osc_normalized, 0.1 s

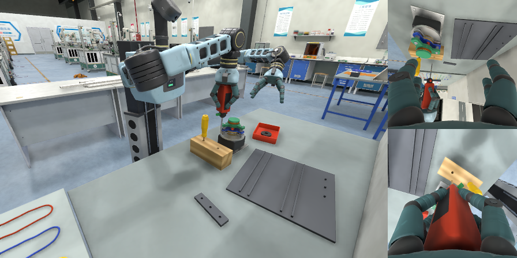R 430 -143 265, -2 1 -100, -98 -20 2, 16, tips 20 -15 129, 19 17 130, -19 19 131, -19 -18 130. L 566 90 255, -6 -64 -76, 100 -10 0, 112, tips 19 66 131, 19 -66 131, -19 -66 131, -19 66 131. Base. Camera 610 -782 476, -39 81 -44, 90 44 2

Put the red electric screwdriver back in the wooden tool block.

[0.004, -0.026, -0.017, 0.006, 0.009, 0.093, 0.97, 0.000, 0.000, 0.000, 0.000, 0.000, 0.000, 0.000, 0.000, 0.000, 0.000, 0.000, 0.000, 0.000, 0.000, 0.000, 0.000, 0.000, 0.000, -1.00, 0.000, 0.000, 0.000, 0.000, 0.000, 0.000, 0.000, 0.000, 0.000, 0.000, 0.000, 0.000, 0.000, 0.000, 0.000]
